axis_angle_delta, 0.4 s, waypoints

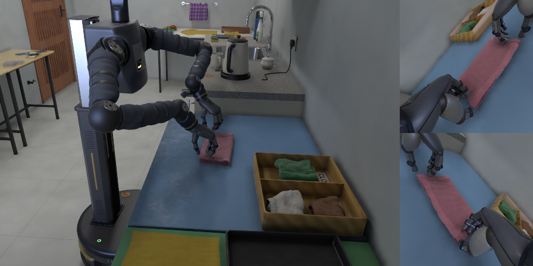R 428 -206 45, 0 0 -100, 91 42 0, 24, tips 15 27 124, 21 66 125, 4 67 125, -12 67 121, -27 69 109. L 429 26 44, 0 0 -100, -92 39 0, 24, tips 15 -27 124, 21 -66 125, 4 -67 125, -13 -67 121, -28 -69 110. Base. Camera 558 -1333 670, -11 89 -43, 99 14 2

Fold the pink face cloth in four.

right position: 0.2 -0.1 2.1; rotation: 0.03 -0.07 1.00 10.0; gripper: 2.8; thumb: 0.0 -0.3 0.0; index: 0.0 0.2 0.0; middle: 0.0 0.2 0.0; ring: 0.0 0.2 0.0; little: -0.1 0.2 0.0
left position: -0.1 1.8 4.9; gripper: 2.5; thumb: 0.0 0.1 0.0; index: 0.0 -0.1 0.0; middle: 0.0 -0.1 0.0; ring: 0.0 -0.1 0.0
base: 0.0 0.0 0.0
